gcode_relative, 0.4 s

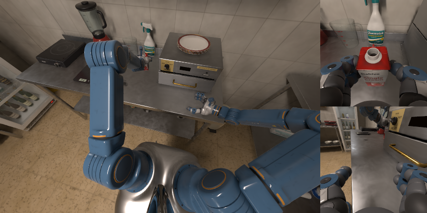R 457 -98 88, 34 92 -21, 94 -34 0, 85, tips 0 -55 116, 15 53 117, -15 53 117. L 730 320 141, 89 19 -42, 21 -98 0, 48, tips 0 37 116, 15 -35 118, -16 -34 118. Camera 47 17 643, 51 13 -85, 25 -97 0

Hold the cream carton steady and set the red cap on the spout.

T1 G91 G1 X0.0 Y0.0 Z0.0 A0.0 B0.0 C0.0 S85.9
T2 G91 G1 X0.0 Y0.0 Z0.0 A0.0 B0.0 C0.0 S33.4
T2 M100 (index) 0.5 0.4 0.9
